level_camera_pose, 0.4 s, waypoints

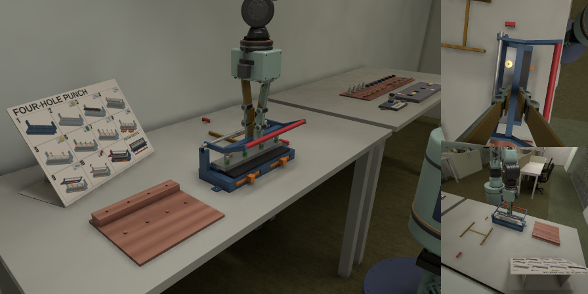R 98 360 975, 1 100 0, 71 0 -70, 18. Base. Camera 486, 0 39 92, 100 0 0
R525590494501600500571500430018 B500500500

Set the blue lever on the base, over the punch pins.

R525594494500600500571500430010
